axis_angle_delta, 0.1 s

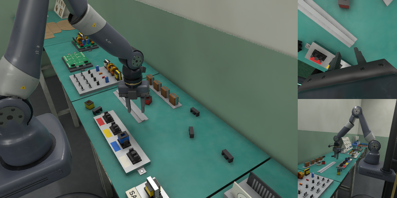R 455 28 68, 0 -1 -100, 83 -56 0, 43. Base. Camera 170 -627 618, 38 72 -58, 87 -49 -5

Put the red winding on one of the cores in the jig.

position: 3.0 2.7 -0.5; rotation: 0.03 -0.04 -1.00 8.8
base: 0.0 0.0 0.0
